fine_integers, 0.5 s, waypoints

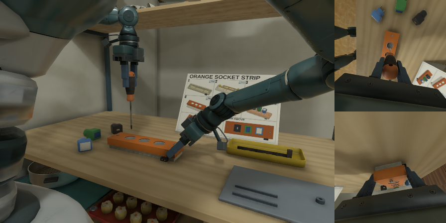R 467 -118 30, 14 66 -74, -98 20 0, 78. L 504 56 235, 1 1 -100, 98 -22 1, 33. Base. Camera -140 -244 281, 95 25 -20, 25 -97 1
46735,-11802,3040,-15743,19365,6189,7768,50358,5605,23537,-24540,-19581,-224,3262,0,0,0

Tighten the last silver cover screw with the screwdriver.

46732,-11863,3063,-15771,19357,6202,6770,49041,-1002,23526,-9903,-29926,33,0,-62,-36,-4
